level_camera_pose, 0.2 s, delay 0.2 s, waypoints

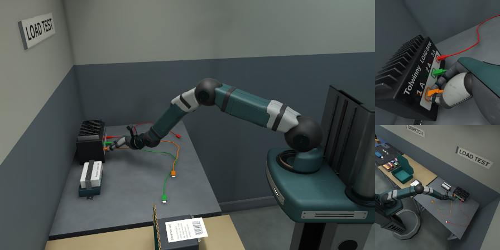R -364 650 1123, -91 35 -21, -14 22 96, 0, tips 10 37 123, 17 57 126, 7 45 63. Base. Camera 705, 0 43 90, 100 0 0
R409662531409535479486522596000t500500500i500500500m500500500 B500500500

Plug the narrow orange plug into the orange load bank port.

R407662530409535479485521597000t508529487i506468483 B500500501
